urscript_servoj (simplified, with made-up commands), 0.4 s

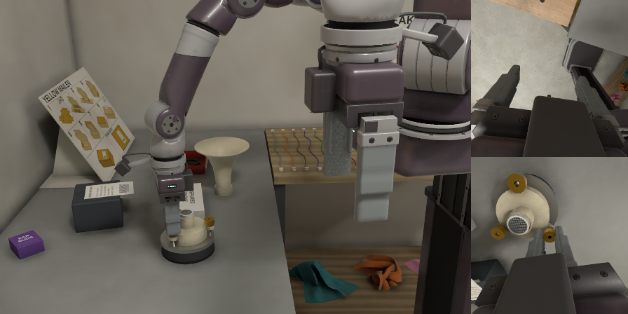R joints -22 53 29 69 0 28 -166, 482 -21 905, 1 0 -100, -13 99 0, 21. L joints 51 -1 31 95 0 55 -51, 277 461 1195, -1 0 -100, 0 -100 0, 94. Torso joints 844. Base. Camera 429 900 1399, -8 -93 -36, -99 10 -3
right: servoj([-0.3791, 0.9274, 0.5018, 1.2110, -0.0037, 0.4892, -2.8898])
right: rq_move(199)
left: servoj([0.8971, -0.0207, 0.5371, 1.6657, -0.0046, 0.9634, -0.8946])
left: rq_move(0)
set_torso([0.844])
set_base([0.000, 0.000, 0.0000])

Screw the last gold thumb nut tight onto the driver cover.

right: servoj([-0.3753, 0.9372, 0.5053, 1.2040, 0.0064, 0.4801, -2.3591])
right: rq_move(215)
set_base([0.000, 0.000, 0.0001])
